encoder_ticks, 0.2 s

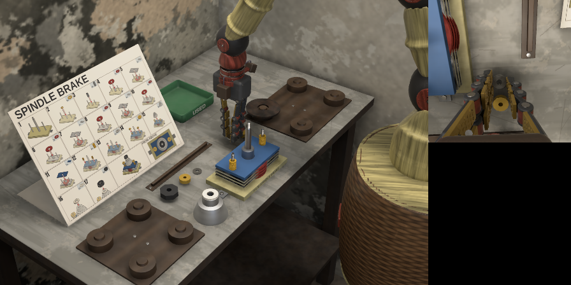R joints 25 20 39 91 0 29 -91, 515 -227 44, 0 0 -100, 91 -42 0, 21. Torso joints 263. Base. Camera 223 1225 1072, 19 -79 -58, -97 -22 -1
2335,2273,2496,3086,2049,2380,1015,21,263,0,0,2048

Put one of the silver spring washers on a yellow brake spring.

2333,2235,2482,3107,2049,2413,1017,14,263,0,0,2048
